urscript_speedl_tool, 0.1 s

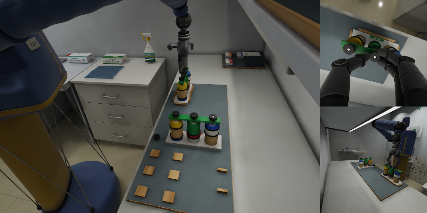R 97 435 978, -1 100 0, 1 0 100, 18, tips 0 -20 176, 15 19 178, -15 21 178. Camera 600, -5 56 83, 100 8 0

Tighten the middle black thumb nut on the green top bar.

speedl(in_tool([0.011, 0.000, 0.004, 0.04, -0.01, 1.76]), a=5)
rq_move(251)
set_thumb([0.000, 0.000, 0.000])
set_index([0.000, 0.000, 0.000])
set_middle([0.000, 0.000, 0.000])
